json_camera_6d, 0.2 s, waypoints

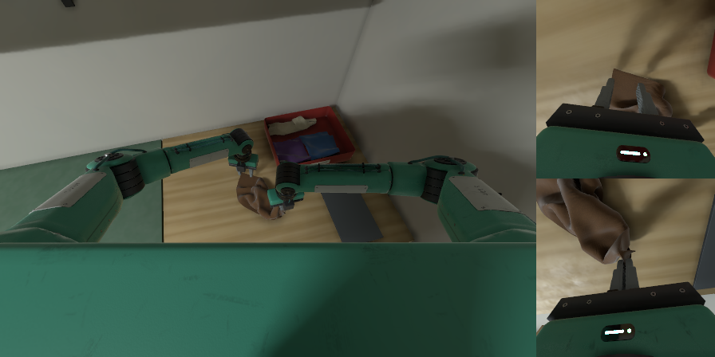R 55 101 766, -1 49 87, 97 -21 12, 3. L -98 -24 913, -1 50 87, 98 17 -9, 40. Base. Head 0 60. Camera 816, 0 -50 -87
{"right": {"position": [0.055, 0.101, 0.766], "rotation": [-0.244, -0.846, 0.474, 0.970, -0.210, 0.125], "gripper": 0.003}, "left": {"position": [-0.098, -0.024, 0.913], "rotation": [0.188, -0.850, 0.492, 0.982, 0.168, -0.087], "gripper": 0.040}, "base": [0.000, 0.000, 0.000], "head": [-0.001, 1.046]}

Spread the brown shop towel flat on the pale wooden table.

{"right": {"position": [0.055, 0.101, 0.766], "rotation": [-0.244, -0.846, 0.475, 0.970, -0.210, 0.124], "gripper": 0.004}, "left": {"position": [-0.095, -0.019, 0.923], "rotation": [0.257, -0.835, 0.486, 0.966, 0.227, -0.122], "gripper": 0.040}, "base": [0.000, 0.000, 0.000], "head": [0.001, 1.046]}
